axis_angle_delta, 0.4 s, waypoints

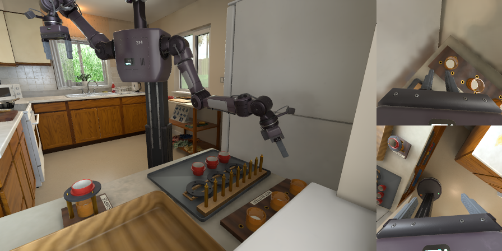R 374 -238 542, 0 0 -100, 0 -100 0, 110. L 301 737 155, 2 48 -88, 100 -1 1, 28. Base. Camera 1059 557 452, -93 -27 -26, -27 96 -1

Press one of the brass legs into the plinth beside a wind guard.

right position: 0.0 0.0 0.0; rotation: 0.67 -0.74 0.00 0.1
left position: -7.2 -7.0 6.5; rotation: -0.07 0.04 1.00 12.8
base: 0.0 0.0 0.0
